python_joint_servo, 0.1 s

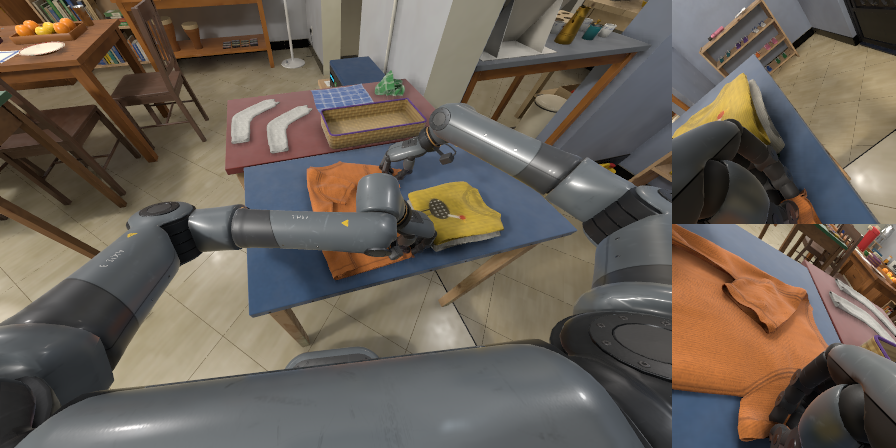R joints 47 65 -47 92 100 -59 -40, 613 -238 15, 1 -1 -100, 40 92 0, 0, tips 18 43 119, 24 57 122, 6 61 122, -14 59 121. L joints 63 20 -76 113 52 -59 23, 367 -212 15, -1 -1 -100, -14 99 0, 0, tips 18 -43 120, 25 -58 123, 6 -59 123, -14 -59 121. Torso joints 534. Camera 121 -7 498, 57 -6 -82, -10 -99 0
right.servo_j([0.827, 1.140, -0.821, 1.612, 1.749, -1.038, -0.704])
right.gripper.move(0.000)
right.move_thumb(0.018, 0.043, 0.119)
right.move_index(0.024, 0.057, 0.122)
right.move_middle(0.006, 0.061, 0.122)
right.move_ring(-0.014, 0.059, 0.121)
left.servo_j([1.098, 0.358, -1.322, 1.965, 0.902, -1.026, 0.396])
left.gripper.move(0.000)
left.move_thumb(0.018, -0.043, 0.120)
left.move_index(0.025, -0.058, 0.123)
left.move_middle(0.006, -0.059, 0.123)
left.move_ring(-0.014, -0.059, 0.121)
torso.move(0.534)

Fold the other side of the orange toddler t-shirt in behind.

right.servo_j([0.831, 1.130, -0.827, 1.602, 1.743, -1.040, -0.704])
right.move_thumb(0.019, 0.048, 0.118)
right.move_index(0.024, 0.052, 0.121)
right.move_middle(0.006, 0.058, 0.122)
right.move_ring(-0.014, 0.058, 0.121)
left.servo_j([1.094, 0.364, -1.326, 1.968, 0.901, -1.024, 0.393])
left.move_thumb(0.019, -0.049, 0.118)
left.move_index(0.024, -0.051, 0.121)
left.move_middle(0.006, -0.057, 0.123)
left.move_ring(-0.014, -0.057, 0.121)
